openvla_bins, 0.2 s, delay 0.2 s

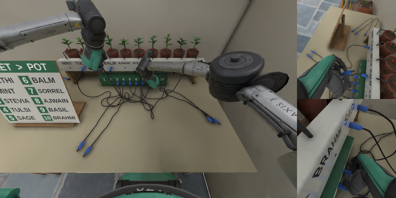R 0 -101 684, -39 19 90, 90 28 33, 1, tips 16 36 105, 18 58 108, 7 45 63, -10 43 56, -22 42 51. L -217 -164 477, 12 -1 99, 74 -66 -9, 2, tips 17 -34 106, 19 -57 108, 7 -45 63, -10 -43 56, -22 -42 51. Base. Head 0 43. Camera 491, 0 -64 -77

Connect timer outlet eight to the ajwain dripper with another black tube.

128 129 127 128 128 128 0 128 128 128 128 128 128 128 128 128 128 128 128 128 128 128 128 128 128 128 128 128 0 128 128 128 128 128 128 128 128 128 128 128 128 128 128 128 128 128 128 128 128
